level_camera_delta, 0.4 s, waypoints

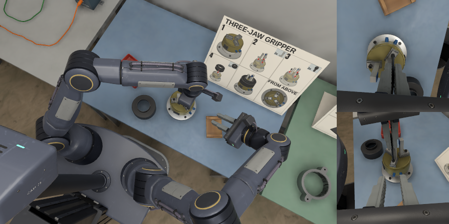R 179 827 196, -63 57 52, 63 0 77, 24. L 79 855 279, 0 100 0, -50 0 -87, 4. Base. Camera 1915, 0 96 26, 100 0 0

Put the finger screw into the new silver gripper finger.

L499501500500602500496 B500500500
